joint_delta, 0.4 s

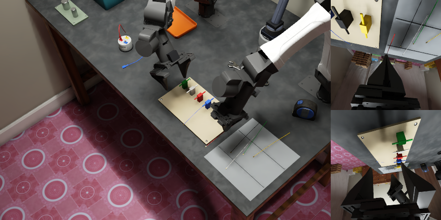R joints 27 30 76 56 58 -57, 440 -43 894, 0 59 -81, -100 1 1, 75. L joints 16 8 111 31 95 14, 434 198 870, 52 -5 -86, 2 100 -5, 1. Camera 947 675 1933, -32 -50 -81, -77 63 -9

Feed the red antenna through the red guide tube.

R496495506502499494500 L574622314567498597499
